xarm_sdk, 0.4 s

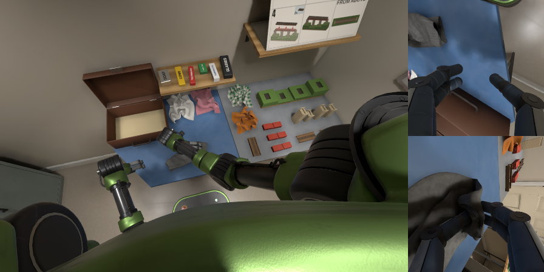R 412 -65 39, -16 -82 -55, -11 -54 83, 6, tips 0 -10 143, 12 12 146, -12 13 146. L 370 270 86, 26 -36 -89, -17 89 -41, 42, tips 0 30 145, 12 -29 147, -12 -29 146. Base. Camera 90 -13 939, 40 -10 -91, -24 -97 0
right.set_servo_cartesian([411.6, -65.0, 38.7, 123.7, -0.2, -11.1])
right.set_gripper_position(37)
right.move_thumb(0.0, -10.1, 143.4)
right.move_index(11.5, 12.4, 146.3)
right.move_middle(-11.5, 12.7, 146.0)
left.set_servo_cartesian([369.6, 270.0, 86.1, -155.2, 9.8, -164.6])
left.set_gripper_position(282)
left.move_thumb(0.0, 30.1, 145.4)
left.move_index(11.5, -28.8, 146.6)
left.move_middle(-11.5, -28.7, 146.4)
base.move(0.0, 0.0, 0.0)

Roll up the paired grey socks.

right.set_servo_cartesian([411.7, -64.2, 38.2, 123.6, -0.4, -11.1])
right.set_gripper_position(50)
right.move_thumb(0.0, -15.1, 144.4)
right.move_index(11.5, 14.4, 146.3)
right.move_middle(-11.5, 14.7, 146.0)
left.set_servo_cartesian([369.9, 270.2, 86.0, -155.2, 9.8, -164.6])
left.set_gripper_position(280)
left.move_thumb(0.0, 29.7, 145.4)
left.move_index(11.5, -28.7, 147.0)
left.move_middle(-11.5, -28.2, 146.9)
